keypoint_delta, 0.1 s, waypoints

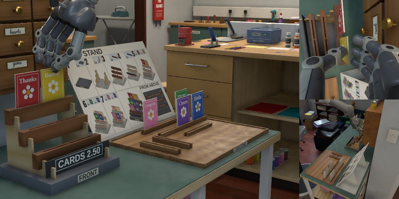R -245 175 1220, -48 87 -9, -68 -30 67, 10, tips 0 -17 176, 30 16 178, 0 16 178, -30 16 179. Base. Camera 448, 0 22 98, 100 0 0

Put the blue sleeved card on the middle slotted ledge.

R526480522505501496498499502t500499500i500501501r500500500 B500500500
